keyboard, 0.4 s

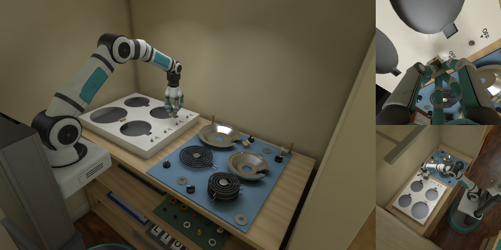R -70 604 1185, 0 100 -1, 82 0 -58, 9, tips 0 -14 146, 23 -7 145, 7 10 146, -6 10 146, -23 -7 146. Base. Camera 761, 1 51 86, 100 -2 0

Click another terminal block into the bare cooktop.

> d11 w71 x9
